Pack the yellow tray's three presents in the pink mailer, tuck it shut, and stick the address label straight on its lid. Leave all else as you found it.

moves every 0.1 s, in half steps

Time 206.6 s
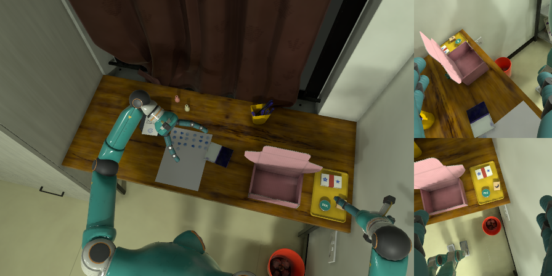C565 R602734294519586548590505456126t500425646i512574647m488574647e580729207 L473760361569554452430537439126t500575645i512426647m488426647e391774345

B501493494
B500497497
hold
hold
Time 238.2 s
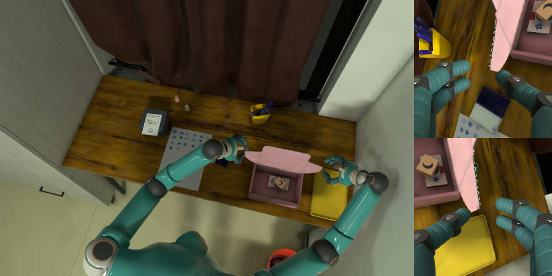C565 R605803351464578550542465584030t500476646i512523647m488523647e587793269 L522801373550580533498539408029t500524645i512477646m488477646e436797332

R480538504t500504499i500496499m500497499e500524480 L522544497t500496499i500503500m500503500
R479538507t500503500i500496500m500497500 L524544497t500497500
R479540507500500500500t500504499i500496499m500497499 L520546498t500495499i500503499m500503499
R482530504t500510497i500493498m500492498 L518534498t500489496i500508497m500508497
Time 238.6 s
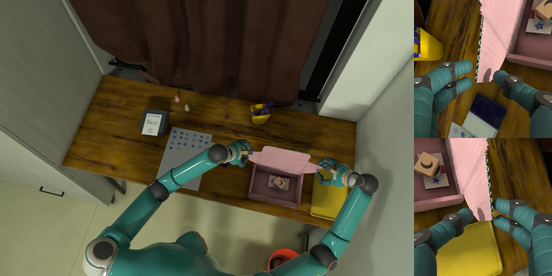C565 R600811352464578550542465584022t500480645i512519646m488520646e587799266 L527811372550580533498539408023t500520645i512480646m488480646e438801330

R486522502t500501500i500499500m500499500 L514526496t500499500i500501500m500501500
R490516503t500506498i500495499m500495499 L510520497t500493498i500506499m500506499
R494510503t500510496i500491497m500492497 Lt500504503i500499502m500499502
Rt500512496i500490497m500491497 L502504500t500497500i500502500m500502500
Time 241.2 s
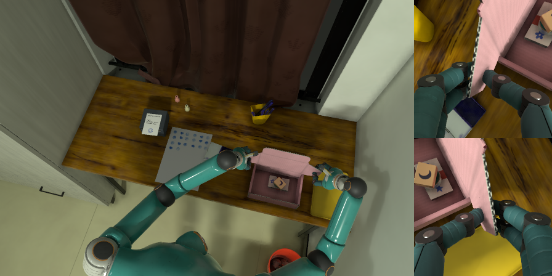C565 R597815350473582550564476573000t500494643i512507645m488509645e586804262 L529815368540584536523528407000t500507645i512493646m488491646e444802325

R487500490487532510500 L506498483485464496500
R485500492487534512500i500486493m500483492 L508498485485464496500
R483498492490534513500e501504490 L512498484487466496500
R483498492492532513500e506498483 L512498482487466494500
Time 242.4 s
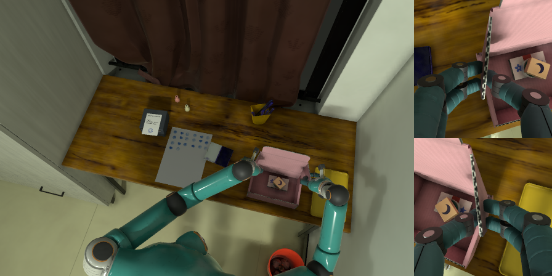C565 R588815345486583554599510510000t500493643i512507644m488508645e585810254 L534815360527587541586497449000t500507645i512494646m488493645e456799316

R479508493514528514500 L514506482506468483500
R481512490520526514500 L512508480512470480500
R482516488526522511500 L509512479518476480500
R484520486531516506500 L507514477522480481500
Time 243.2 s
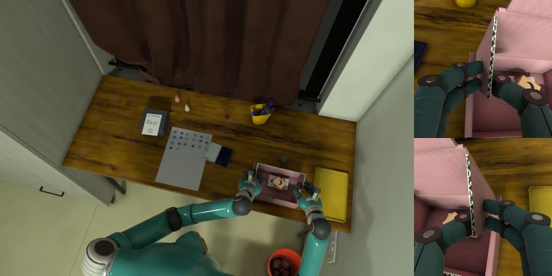C565 R583821338496553585598517494000t500493644i512507644m488508644e568833233 L536822351532560573594488469000t500508645i512494645m488493645e451817305

R496532484535496488500 L496528480538504495500e459538497
R498532486533496486500 L496528482536506498500e464532498
R501528488529496486500 L496524486530506498500e470526500
R503522492521496489500 L497518490522504499500e478516501
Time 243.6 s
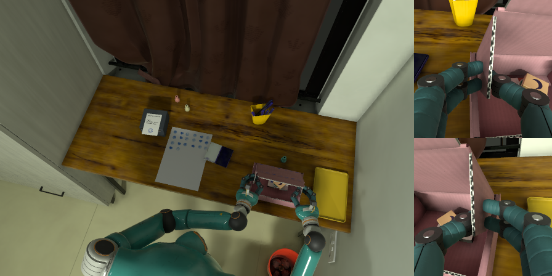C565 R582826336498534594600508499000t500492644i512507644m488507644e555840222 L535827348536540584593494463000t500508645i512494646m488493645e443824305

R501514496511498495500 L497512494512502501500
Rt500521487m500487494
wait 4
L500498502
hold
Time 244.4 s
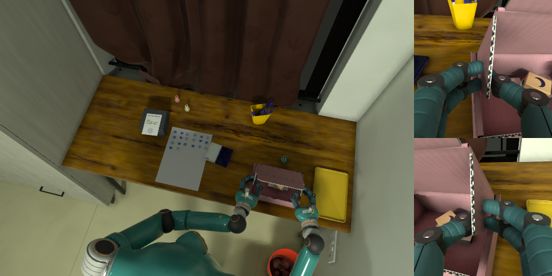C565 R583826335498530595600506500000t500492644i512507644m488507644e553841220 L535827348536538585593496463000t500508645i512494645m488493645e442825305

hold
L500500502
Lt500476485m500515493
Lt500481489i500512494m500512495
Rt500522487i500487495m500488495 L500498500t500493497i500504498m500504498
L500498498t500501500i500499500m500499500
Lt500502500i500498500m500498500
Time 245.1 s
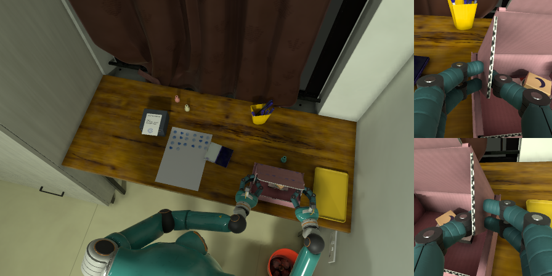C565 R583826335498530595600506500000t500493644i512507645m488507644e553841220 L535827348536538585593496463000t500510646i512493646m488492645e442825305

Lt500503499i500497500m500497500
Lt500503499i500496500m500496500
Lt500506500i500493501m500493501
Lm500495501
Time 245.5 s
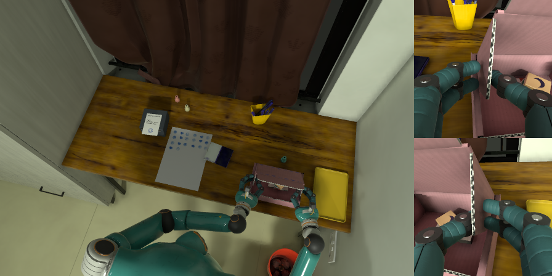C565 R583826335498530595600506500000t500492644i512507645m488507644e553841220 L535827348536538585593496463010t500515645i512488646m488487646e442825305

Lm500496501
L500500498
L498498496
L497496490502502502500i500499500
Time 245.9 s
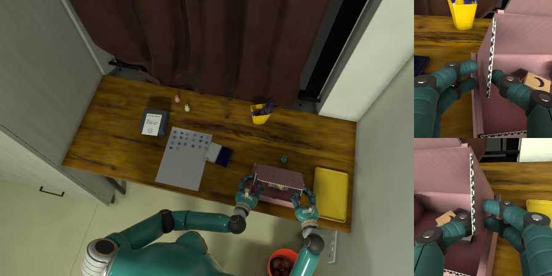C565 R583826335498530595600506500000t500492644i512507645m488507644e553841220 L534827347536537585593496463015t500517646i512485647m488485646e442825305

L494492483502506504500t500502500i500498500m500498500
L486478467503512508500i500498500
L477462457506518513500t500504500i500496500m500496500
Rt500523486m500488496 L466444472508524519500e472492536
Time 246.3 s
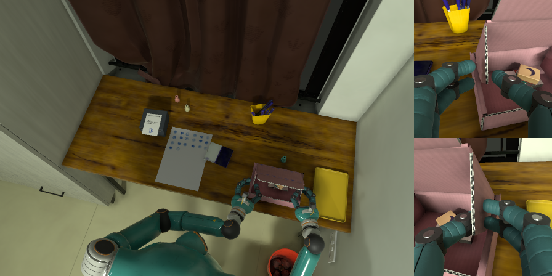C565 R583826335498530595600506500000t500492644i512507645m488507644e553841220 L531821340542537582588504453020t500520646i512482647m488482646e439826306

L459428493509528523500t500504500i500496500m500496500e468478554
L459418511509528523500i500496500m500497500e469468560
L466416518509530523500t500504500i500496500m500496500e475460557
L480418519509530523500i500496500m500496500e485452556
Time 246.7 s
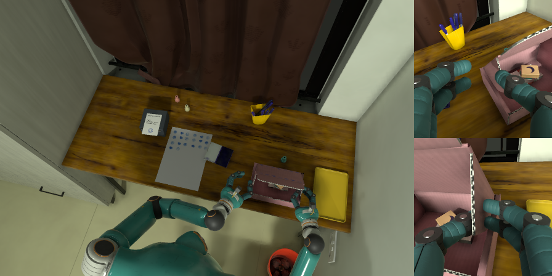C565 R583826335498530595600506500000t500493644i512507645m488507645e553841220 L523803342553540574573522435029t500524646i512478647m488478646e432820318

L496424517509530523500t500504500i500496500m500496500e498446551
L520434512509530523500t500504500i500496500m500496500e513440541
L541440509509530523500t500504500i500496500m500496500e526436533
L562452509511530523500t500504500i500496500m500496500e535432524
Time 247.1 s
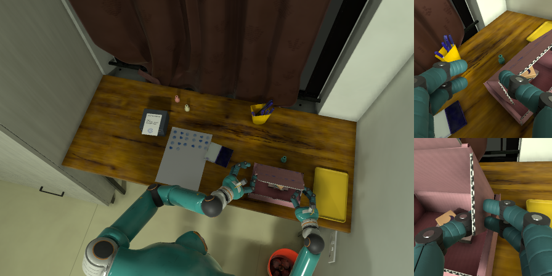C565 R583827335498531595600506500000t500493644i512507645m488507645e553841220 L529789344562546564552538423038t500528646i512473647m488473646e435808327

L578464511511530523500t500503500i500496500m500496500e540432517
L589472515509530523500t500503500m500497500e545432509
L595482519509530523500t500503500i500497500m500497500e549432502
L593492519509530521500e546434496
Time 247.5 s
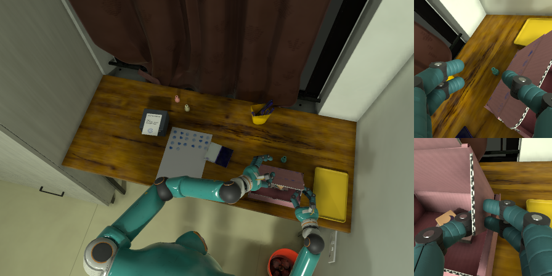C565 R583827335498531595600506500000t500493644i512507645m488507645e553841220 L548784347566553553526550418045t500532646i512470647m488470647e445792329

L587500516509530521500t500502500i500498500m500498500
L567508506509532521500
L546516496509530521500
L521520487508522517500
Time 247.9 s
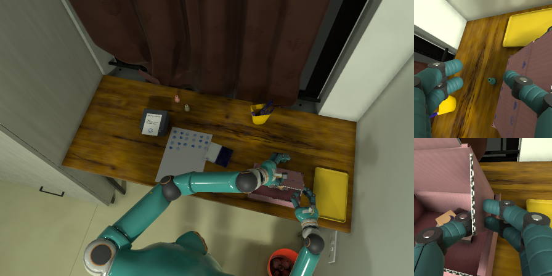C565 R583827335498531595600506500000t500493644i512507645m488507645e553841220 L561786347568560542500558418048t500533646i512468647m488468647e452782327

L504518483505516511500
L499512488
hold
hold
hold
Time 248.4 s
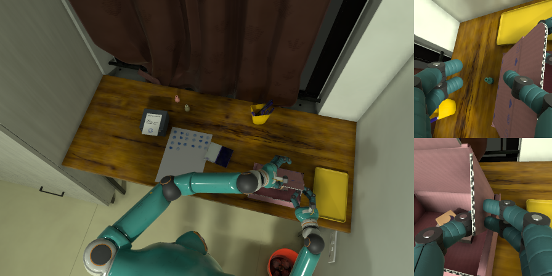C565 R583827335498531595600506500000t500493644i512507645m488507645e553841220 L560788345568562540494559419048t500533646i512468647m488468647e453782327

L497506494
L496510486
L495516478
L494522470
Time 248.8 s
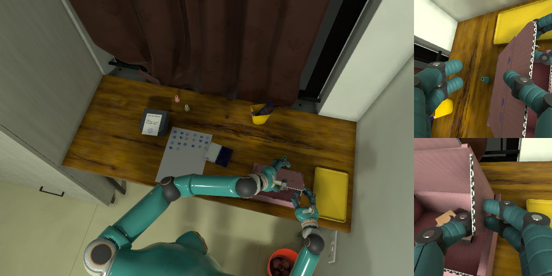C565 R583827335498531595600506500000t500493644i512507645m488507645e553841220 L559791342568562540494559419048t500533646i512468647m488468647e452784327

L493528473500498500500
Rt500523485i500488495m500489496 L493532475502498500500
L495536478504500501500
L496540484506500501500
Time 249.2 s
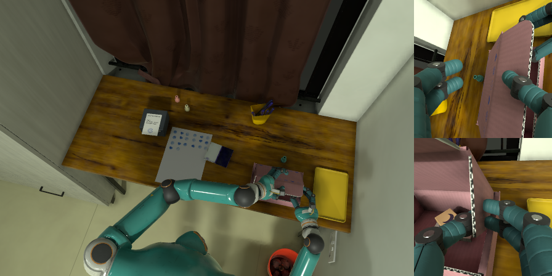C565 R582827335498531595600507500000t500493644i512507645m488508645e552841220 L558797336567561541494560420046t500531645i512468647m488468647e451789326

L499544492508500499500t500502500
L500544496508500499500t500504500
L500540502508500501500t500506501e492516501
L500532504508500501500t500508501
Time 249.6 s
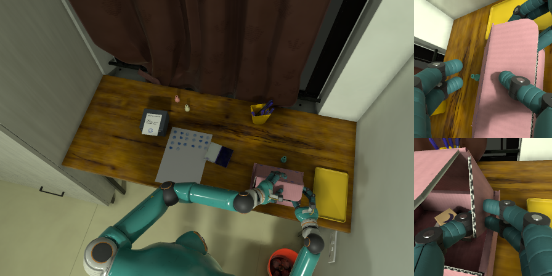C565 R583828335498531595600507500000t500493644i512507645m488508645e552841220 L558804336568558545495565424042t500527644i512468647m488468647e450794325

L500522504t500510502
Lt500511502
Lt500511502
Rm500488494 Lt500511502
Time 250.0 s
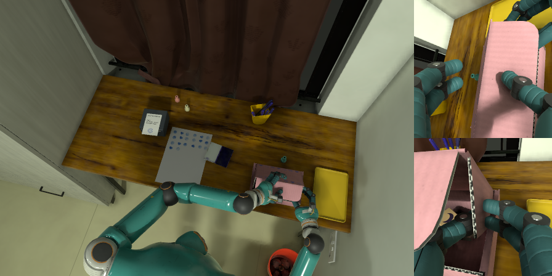C565 R583827335498530595600506500000t500493644i512507645m488508645e553841220 L558806336568557545495566425046t500531645i512468647m488468647e449794325

Lt500510502
Lt500509502
Rt500517490i500492497m500491497
R500498498t500505497i500498499m500497499
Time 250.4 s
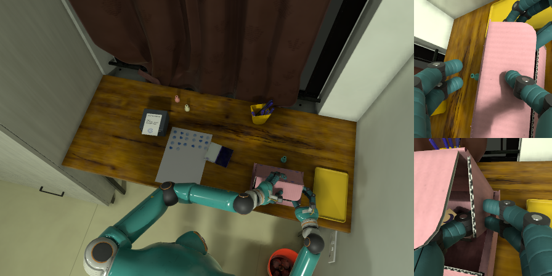C565 R583827335498530595600506500000t500492644i512507645m488508645e553841220 L558806336568558545495565425050t500536646i512468647m488468647e449795325

Rt500499500i500501500m500501500
Rt500498500i500502500m500502500 Lt500504500
R500500498t500497500i500503500m500503500
Rt500497500i500504500m500504500 Lt500502500
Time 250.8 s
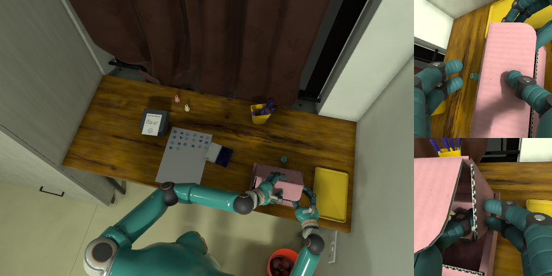C565 R583827335498530595600506500004t500489644i512510645m488510646e553841220 L558806335568558545495565425052t500538646i512468647m488468647e449795325

R500502498t500497500i500503500 Lt500501500
R500502500500500500500t500497500i500503500m500503500 Lt500499500
Rt500497501i500503501m500503501 Lt500498500
R500502498t500497501i500503501 Lt500498500
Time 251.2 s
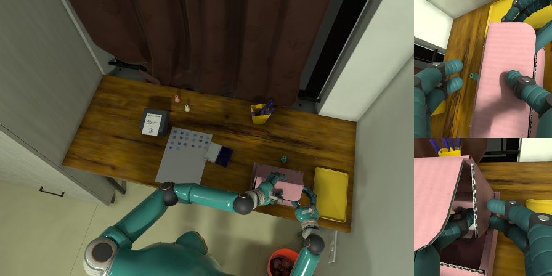C565 R582827335498530595600506500011t500486645i512513645m488514646e553841220 L558806335568558545495565424051t500536646i512468647m488468647e449795325

R500500496t500497501 Lt500498500
R499496490i500502501 Lt500498500
R498494480498498500500t500498500i500502501m500502500
R501492458494494503500 Lt500499500
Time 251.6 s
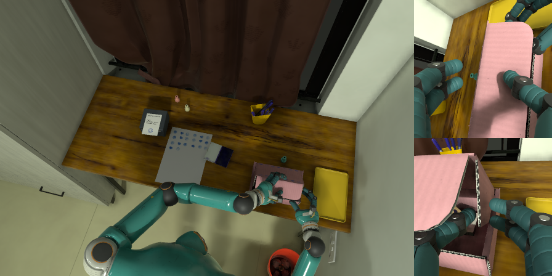C565 R582826331497531595600507501016t500483645i512516647m488516646e553841218 L558806336568558545495565424048t500533646i512468647m488468647e449795325

R511498444489490507500t500497500i500503500m500503500
R545520458481484510500t500498500
R575534487478480515500t500497500i500504500m500503500
R582516526476478515500 Lt500501500
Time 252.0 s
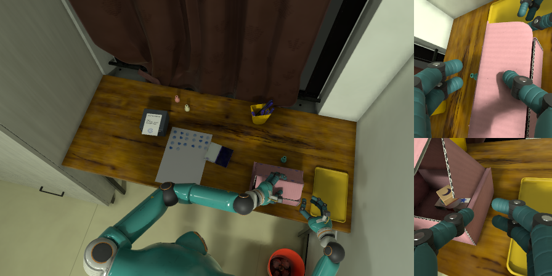C565 R592830325482543588598517512022t500480645i512519647m488519646e563833213 L558806335568558545495565425047t500532646i512468647m488468647e449795325

R571490556474476515500t500497500i500503500m500503500
R544464579474478515500
R515454591475480513500t500498500i500502500m500502500
R485458594475480513500 Lt500502500
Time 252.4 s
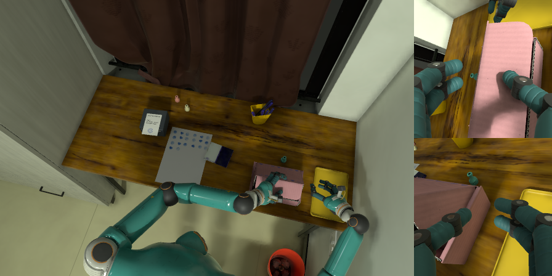C565 R599823342462555575592530524027t500478645i512521647m488521647e582818236 L558806336568558545495565425047t500532645i512468647m488468647e449795325

R461472589474478515500t500499500m500502500
R444488581472478516500t500499500m500501500
R431498575473478513500i500501500m500501500 Lt500502500
R420508572475478513500
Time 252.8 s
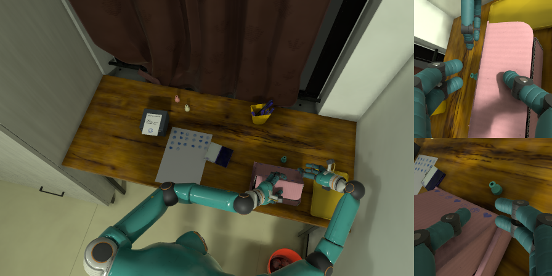C565 R588821357446562557584544531029t500477645i512522647m488522647e585807261 L558806336568558545495565425047t500532645i512468647m488468647e449795325

R417516567476478515500
R418524556477482513500 Lt500503501
R427528545483486508500
R447526527491492505500
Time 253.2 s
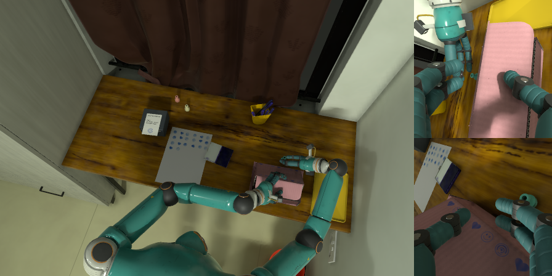C565 R569826369433564537574558535029t500477645i512523647m488522647e577802280 L558806336568558545495565425048t500534645i512468647m488468647e449795325

R469520512
R488512503
R496504500 Lt500501500
hold
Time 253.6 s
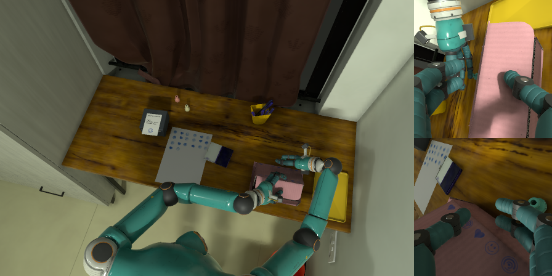C565 R566828370432564537574558534029t500477645i512523647m488522647e576803281 L558806336568558545495565425048t500534645i512468647m488468647e449795325

hold
R500502496 L500504502
R497504492 L500508504502498500500
R497506488500498500500 L501512506t500501501
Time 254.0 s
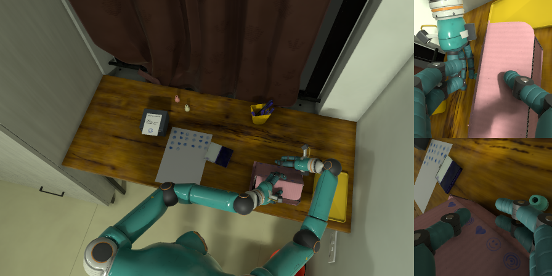C565 R566829369432564537574558535029t500477645i512523647m488522647e576804280 L558807336568557546495566425048t500533645i512468647m488468647e449795325

R496508486 L503514506502496500500
R496508486 L502514504
R497506488 L503516506500498500500t500501500
L503518510498498500500
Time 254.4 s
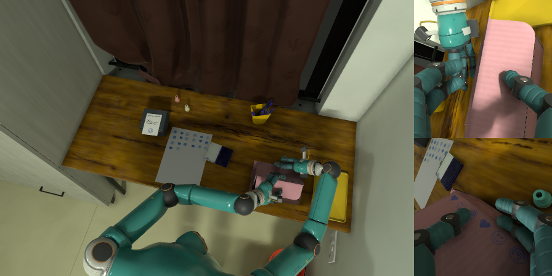C565 R565829367432564537574558536030t500477645i512523647m488524647e576806278 L558810337567557547497566425049t500534646i512468647m488468647e449796324

R499508494 L503520512496496500500
Rm500498500 L504520514492498501500
L504522516490500501500
Rm500498500 L502524516490500501500
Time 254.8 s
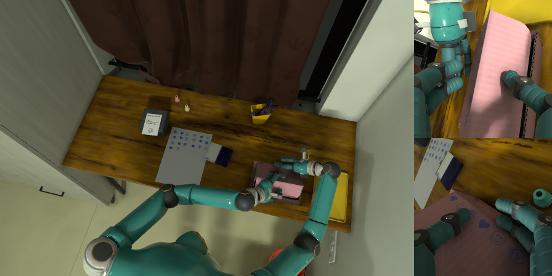C565 R565830367432564537574557536030t500476645i512523647m488523647e576806277 L559814339566561544497561421048t500533645i512468647m488468647e449798324

L502524514490498501500
L503520512492498501500
L503514510494500501500t500500501
Rm500498500 L501510506496500500500
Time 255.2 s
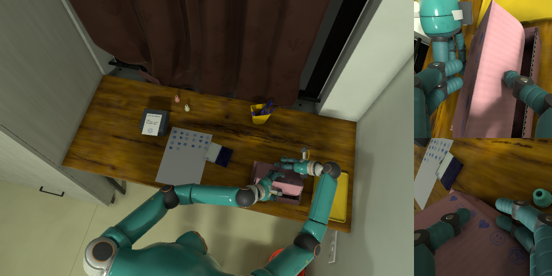C565 R565830367432564537574557536029t500476645i512523647m488523647e576807277 L559817341566564540497556417048t500533646i512468647m488468647e449799323

L500506504
hold
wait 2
L500508504498500500500
L501516506494500501500t500500499
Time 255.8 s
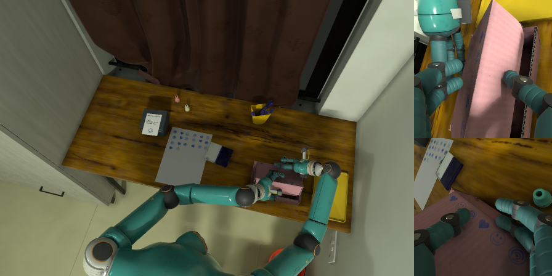C565 R565830367432564537574557536029t500476645i512523647m488523647e576806277 L559818341566564539497554416048t500533646i512468647m488468647e449799323

L501522508490500499500
L503526508488500499500
L501528508488500501500t500501500
L500528504488500501500t500501501i500499500m500499500e498502500
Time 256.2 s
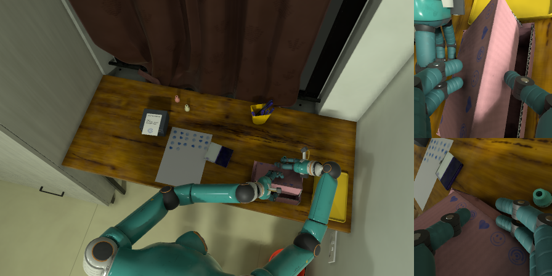C565 R565830367432564537574557536029t500476645i512523647m488523647e576807277 L559823341566568533496547412049t500534645i512468647m488468647e448801322

Rm500498499 L500526500490500501500t500501501m500499500
L498526500490498501500t500502501i500497500m500498500
L500520500482498504500i500498500
L500514500474500505500t500501500i500497500m500498500
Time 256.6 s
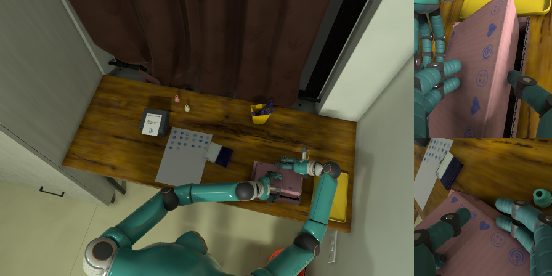C565 R565830367432564537574557536030t500476645i512523647m488523646e576806277 L559827341565571527496539408057t500538646i512466647m488463646e448801322

L500512502469500508500
Rm500497500 L500514502467498508500t500499500i500497500
L500512502465498508500t500499500i500501500m500501501
L498512502463500509500t500497499i500503499m500503500
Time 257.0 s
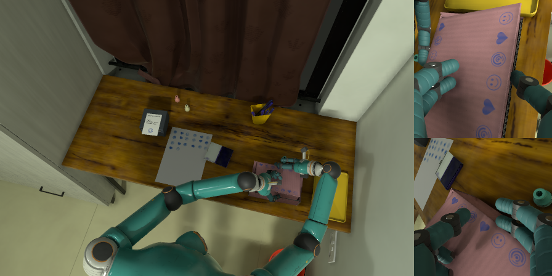C565 R565830366432564537574558536029t500476645i512523647m488523646e576807277 L559828340561579510495517402062t500541646i512464647m488459646e452798321

L498510502465500508500i500502500m500503500
L500510500466500506500t500498499i500498500m500502500
L500508500470500506500t500499500i500495501
L500506498476500505500i500495500
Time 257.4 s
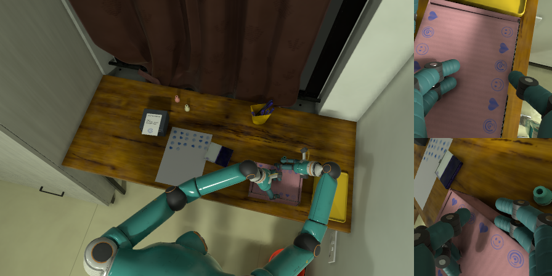C565 R565830366432564536574558535029t500476645i512523647m488521646e576807277 L559830340557582492494494400060t500539645i512464647m488460646e456793320

Rm500499500
Rm500500499 Lm500502501
Rm500501500 Lm500503501
hold
R500500500
L502510498
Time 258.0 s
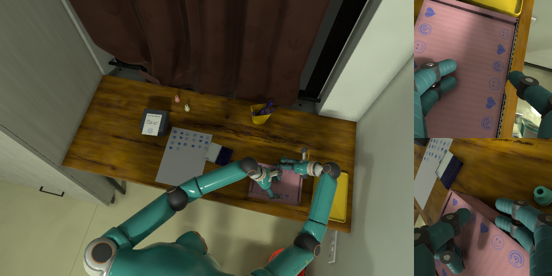C565 R565830366432564536573558535029t500476645i512523647m488522646e576807277 L558830340556582488494490401063t500540646i512461646m488460647e457791319

L501514496m500504500
L501518496
L501522496
L500500498m500503501
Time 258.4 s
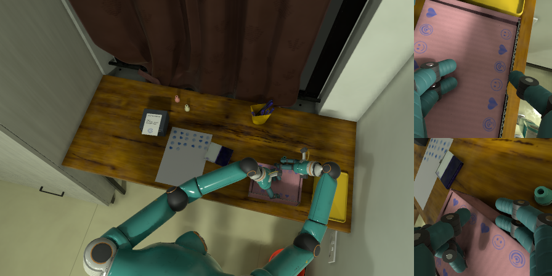C565 R565830366432564536573558535029t500476645i512523647m488523647e576807277 L559830340557582489494491401062t500540646i512461646m488461646e457791319

L500498496
Lm500503501
R500496500
hold
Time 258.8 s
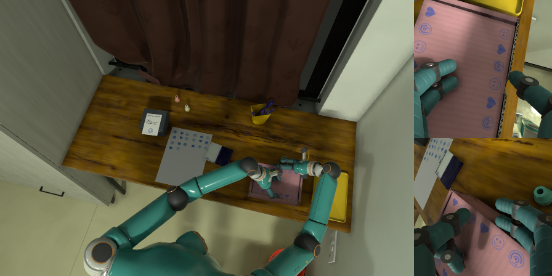C565 R565830366432564536573558535029t500476645i512523647m488523647e576807277 L558830340556582488494489401061t500540646i512461646m488462647e457791319

hold
L499490494500500500500m500501500
R502500500 L493478493504500501500m500502500
R508492499499502492500 L466470502514500502500t500496500i500503500m500503500
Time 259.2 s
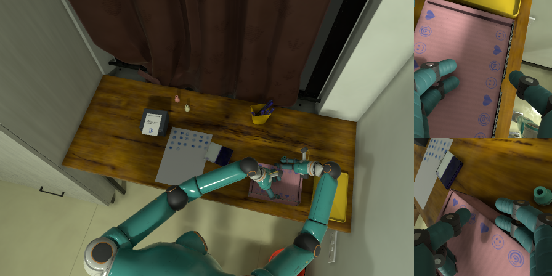C565 R565830366432564536574558535029t500476645i512523647m488523647e576807277 L557827339555583490494492400061t500540646i512461646m488463647e456791320

R514486496498506484500 L435474514521498504500t500491499i500507500m500506499
R518480496497508476500 L413488527521498504500t500498500i500502500m500502500
R524476495497510472500t500501500i500499500 L404502536518500502500t500492499i500506499m500507499
R526470497496512468500t500504499i500497499m500497499 L402512540516500502500t500501500i500501500m500499500
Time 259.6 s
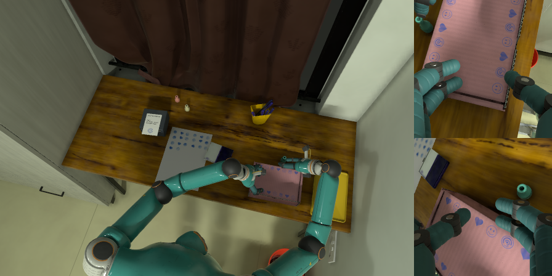C565 R570825365448576539585544529029t500477645i512522647m488523647e580804275 L538825346554584504495507400048t500533645i512466646m488469646e441800328

R524470495496512464500t500502500i500497500m500497500 L402514542517500504500t500499500i500503500m500501500e413530529
R522470495496512464500t500504499i500496499m500496499 L402514542517500504500m500499500e412524525
R520472498496512464500t500501500i500498500m500498500 L402514540517500504500t500498500i500503500m500501500e412522519
R516476498496512464500t500504499i500497499m500498499 L402514540517500504500t500496500m500503500
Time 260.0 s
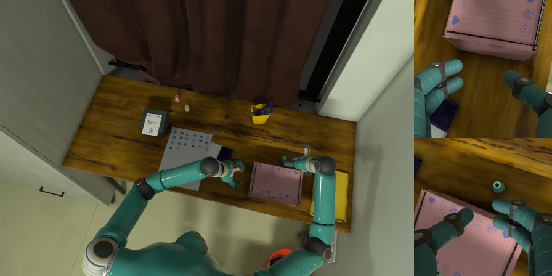C565 R575819365474588540596520519022t500480645i512519646m488519646e583798273 L517828355552584515495520402047t500533645i512469646m488468646e422807333

R514478498496512464500t500500501i500499501m500499501 L402510540517500504500t500497500i500503500
R512482497494512466500t500502500i500498500m500498500 L402508538519498504500t500496500i500503500m500503500
R510484497494512468500t500499501i500500501m500500501 L402508538519498504500t500490498i500508499m500508499
R506488499497508474500 L402506538519500504500t500498500i500501500m500502500
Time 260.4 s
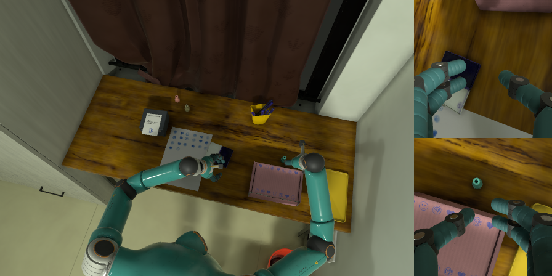C565 R578815364500593538599496510020t500481645i512518647m488518646e585794274 L496829363550582527496533406034t500525644i512474646m488474646e402810334

R506492499498506482500i500501500 L402504538521500504500t500494499i500505499m500506499
R504496500499504490500 L402506538521500504500t500502501i500500501m500499500
L400506538521498504500t500501501i500501501m500501501e405494481
L400504538519498504500t500499500i500501500m500501500
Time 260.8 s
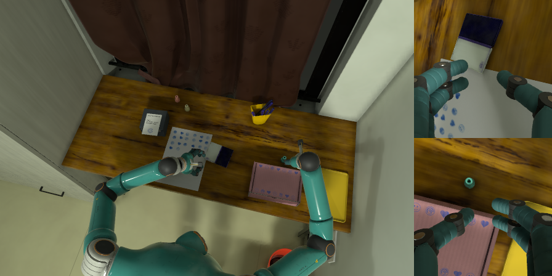C565 R579814364507592537599490508021t500481646i512518646m488519647e585792275 L474830372548578540495547412034t500526645i512475647m488475646e382811331

L402504538519500504500t500501500i500500501m500499500
L402506538519500504500t500497499i500503499m500502499
L402506538521498504500t500500501i500502500m500501500
L402508538521498504500t500497500i500503499m500503500
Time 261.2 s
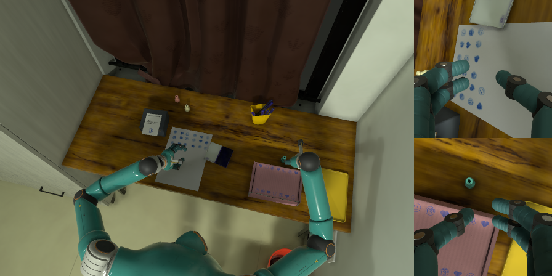C565 R579815364506593537599490508021t500481646i512519646m488519647e585792275 L453831381546573551494560420031t500524645i512477646m488476646e363809323

L402508538519500504500t500500501i500501501m500501501
L402508540518500502500t500497499i500503500m500502500
L402508540520498502500t500501500i500499500m500499500
L400510538521498504500t500500501i500501500m500501500e435472449
